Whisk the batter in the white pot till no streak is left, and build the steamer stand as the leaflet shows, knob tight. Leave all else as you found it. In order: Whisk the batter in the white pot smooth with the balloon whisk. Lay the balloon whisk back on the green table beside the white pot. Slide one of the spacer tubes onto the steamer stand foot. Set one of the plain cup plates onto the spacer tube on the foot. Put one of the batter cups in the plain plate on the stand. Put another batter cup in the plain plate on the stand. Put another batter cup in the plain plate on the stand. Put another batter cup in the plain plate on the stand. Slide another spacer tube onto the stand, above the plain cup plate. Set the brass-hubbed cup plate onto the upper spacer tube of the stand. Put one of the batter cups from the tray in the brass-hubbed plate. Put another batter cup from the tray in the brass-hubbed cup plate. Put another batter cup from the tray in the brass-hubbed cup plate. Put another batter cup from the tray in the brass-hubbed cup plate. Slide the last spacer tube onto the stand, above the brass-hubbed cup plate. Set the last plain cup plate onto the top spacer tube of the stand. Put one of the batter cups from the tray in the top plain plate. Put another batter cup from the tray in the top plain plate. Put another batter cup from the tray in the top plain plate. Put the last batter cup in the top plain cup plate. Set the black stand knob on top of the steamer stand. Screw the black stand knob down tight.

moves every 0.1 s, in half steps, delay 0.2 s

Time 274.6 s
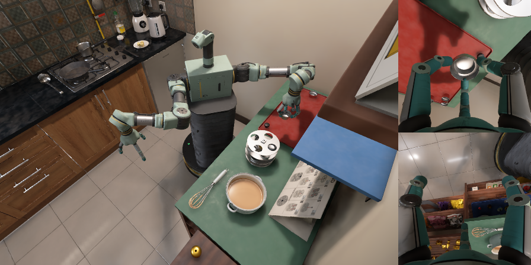C551 R402724404500600500599500517142t500418647i571541647m429541647e466685422 L609720451500600500405500469053t500534646i530483646m469482646e644687502

L391500395498512501500i490506497m511507497
L406512411
L428524430498508501500i491505498m510506497
L455524459
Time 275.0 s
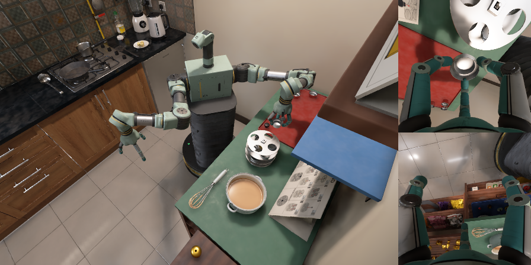C551 R402724404500600500599500517142t500418647i571541647m429541647e466685422 L593720435500600500403500475053t500534646i529483646m469483646e635685482

hold
hold
Lt500494498i492504497m508505497
L498498501i492504498
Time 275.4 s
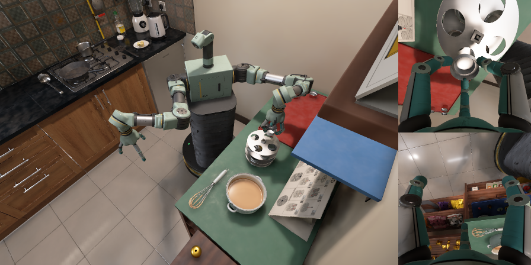C551 R401725404500600500599500517142t500418647i571541647m429541647e466685422 L585723428500600500402500478053t500534646i530483646m469483646e631687476

Li493504498m508505498
Lt500492498i491505497m510506497
L499504503i490505497m511506497
L497512503m511507497
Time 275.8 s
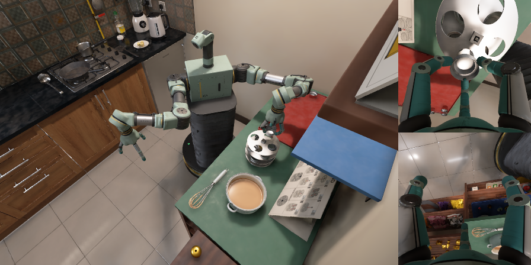C551 R401724404500600500599500517142t500418647i571541647m429541647e466685422 L585723427500600500402500478053t500534646i529483646m469483646e631687476

L497522503
L497530503
L497534503m511506497
L499534503
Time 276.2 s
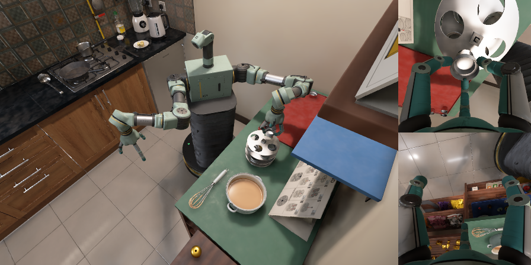C551 R401724404500600500599500517142t500418647i571541647m429541647e466685422 L585725427500600499402500478053t500534646i529483646m469483646e631689476

L499532503
L499526503
L499518503
hold
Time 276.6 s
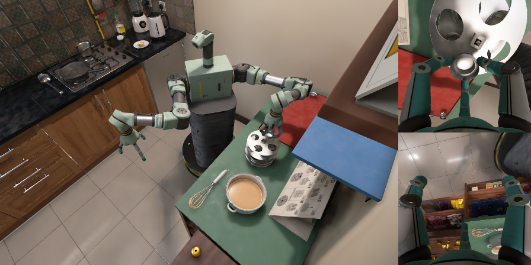C551 R401724404500600500599500517142t500418647i571541647m429541647e466685422 L585731427500600500403500478053t500534646i529483646m469483646e632693476

hold
hold
hold
Lt500496499i495503499m505503499
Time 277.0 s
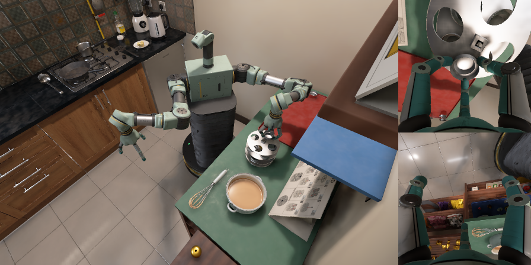C551 R401724404500600500599500517142t500418647i571541647m429541647e466685422 L585733427500600499402500478053t500534646i529483646m469483646e632694476

Lt500499500i499500500m501500500
Lt500502500i501499500m499499500
Lt500503500i502499500m498499500
Lt500503500i503499500m497499500
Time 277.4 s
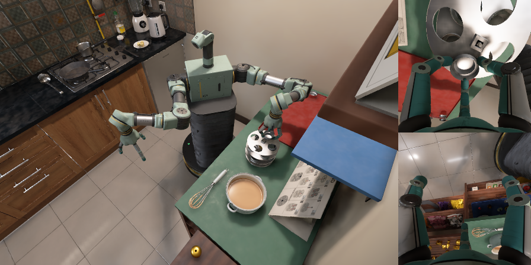C551 R401724404500600500599500517142t500418647i571541647m429541647e466685422 L585733427500600500402500478054t500535646i530482647m468482646e632694476

Li502499500
Lt500502500i502499500m499499500
Li502499500
L499492503
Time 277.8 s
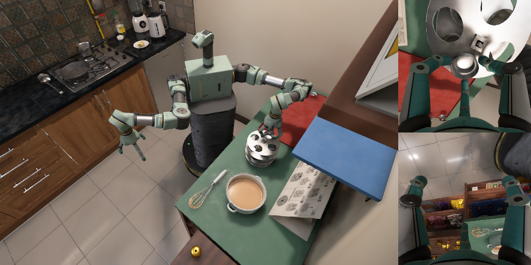C551 R401724404500600500599500517142t500418647i571541647m429541647e466685422 L585733428500600500402500478060t500538646i533481647m466481646e632694476

L499480503t500501500
L503462509t500504500i503498500m497498500e497482499
L513442523500498500500i503498500e503470509
L532440548500496500500
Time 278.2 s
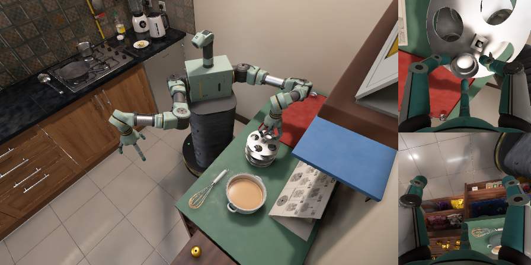C551 R401724404500600500599500517142t500418647i571541647m429541647e466685422 L585732428500600500402500478063t500539646i534480647m466480646e632692476

L555456582500492500500
L574478609502488499500
L586498626502488499500
L589508634502488499500
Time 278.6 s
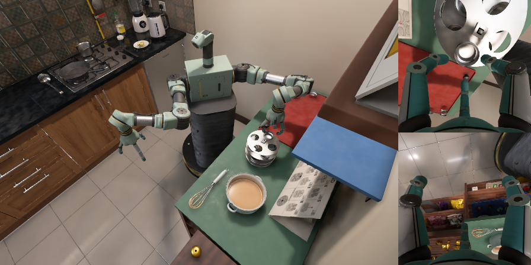C551 R401725404500600500599500517142t500418647i571541647m429541647e466685422 L590724434500600499403500476069t500543646i537479646m463479646e637689485

L589516634500488500500
L589520634500488500500
L589522634500488500500
L589524634502488499500
